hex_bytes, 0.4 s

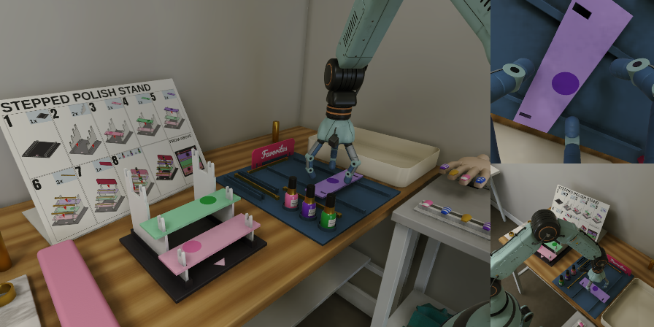R 231 345 738, 0 100 -1, -65 1 76, 83, tips 0 -50 147, 43 25 147, -43 25 147. Base. Camera 393, 0 40 92, 100 -1 0

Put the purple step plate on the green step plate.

7A18009247F67F67FF69C800800800800800800800800800800800800
